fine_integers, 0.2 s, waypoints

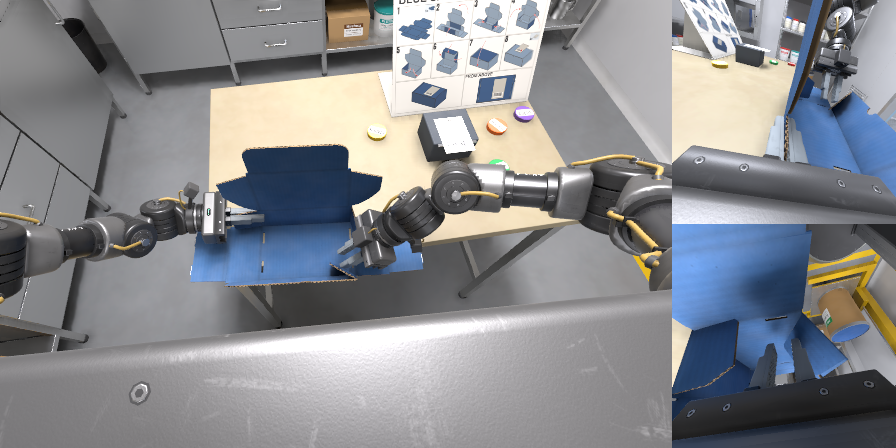R 376 -52 892, -5 61 -79, -100 -7 0, 22. L 493 136 905, 4 -98 -17, -100 -5 1, 3. Base. Head -6 63. Camera 114 -6 1580, 45 -4 -89, -10 -100 0
37584,-5220,89250,-19128,17819,6607,2159,49310,13575,90469,13783,-13015,11424,326,0,0,0,-980,11010

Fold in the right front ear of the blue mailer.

37512,-5085,89257,-19093,17842,6696,2161,49317,13487,90462,13822,-12998,11541,0,-2,0,-4,-971,11006
